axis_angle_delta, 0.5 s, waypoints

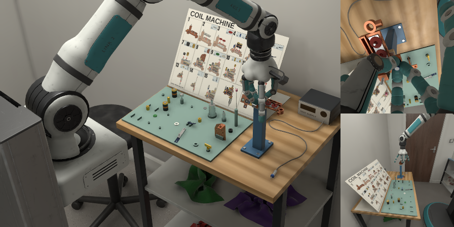R 650 -124 205, 1 0 -100, -42 91 0, 2, tips 0 -8 146, 89 -29 145, 5 7 146, -6 8 146, -90 -29 145. Base. Camera -444 -944 1162, 54 60 -59, 71 -70 -6

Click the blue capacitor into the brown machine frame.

position: -0.1 0.1 -1.3; rotation: 0.72 0.70 0.00 0.9; gripper: 0.4; thumb: 0.0 1.8 -1.2; index: 0.0 0.0 0.0; middle: -1.4 -1.4 -1.3; ring: 1.2 -1.6 -1.3; little: 0.0 0.0 0.0
base: 0.0 0.1 0.0
